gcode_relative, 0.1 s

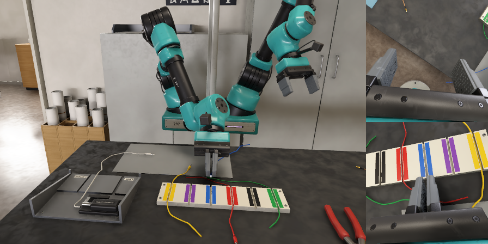R 795 24 39, 79 2 -61, 3 -100 0, 5. L 537 294 202, 54 28 -79, 46 -89 0, 94. Camera 1425 28 395, -93 -12 -34, -13 99 0

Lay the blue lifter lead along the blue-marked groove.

T1 G91 G1 X4.3 Y-0.1 Z-0.2 A0.0 B-0.2 C0.1 S0.0
